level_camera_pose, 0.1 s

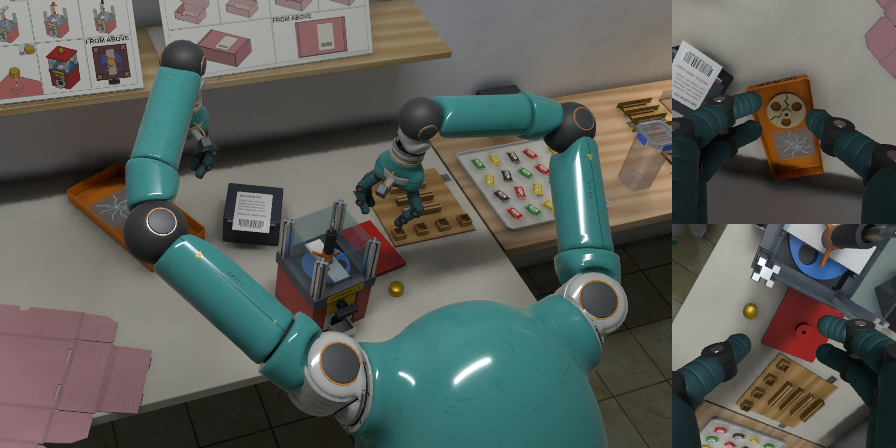R 215 1059 1102, -9 99 7, -88 -11 46, 47, tips 0 -33 145, 12 31 147, -12 31 147. L -153 1026 1129, 0 100 0, -84 0 -55, 31, tips 0 25 145, 12 -24 147, -12 -24 146. Base. Camera 1318, 8 70 70, 99 -12 0
R554765525491599507412489546047t500500500i500500500m500500500 L462756532500600500416500445031t500500500i500500500m500500500 B500500500

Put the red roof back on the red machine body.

R557769532492600505405491531047m500501500
